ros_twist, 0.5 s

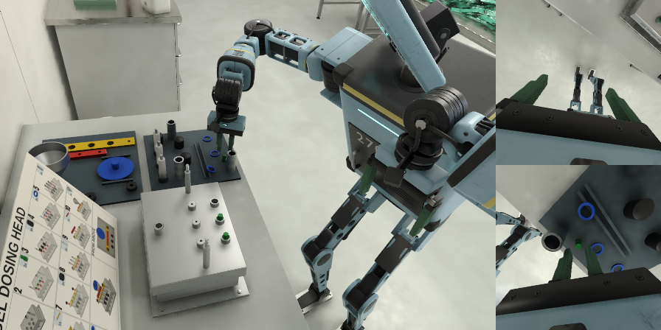R 356 -392 864, 1 1 -100, 70 -71 0, 24. L 361 175 1122, -1 0 -100, 0 -100 0, 110. Base. Camera 882 387 1612, -48 -59 -65, -82 57 8

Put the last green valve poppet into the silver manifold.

right_twist: {linear: {x: -0.001, y: 0.000, z: -0.008}, angular: {x: 0.00, y: 0.00, z: 0.00}}
right_gripper: {position: 0.024}
left_twist: {linear: {x: 0.000, y: 0.000, z: 0.000}, angular: {x: 0.00, y: 0.00, z: 0.00}}
left_gripper: {position: 0.110}
cmd_vel: {linear: {x: 0.000, y: 0.000}, angular: {z: 0.000}}
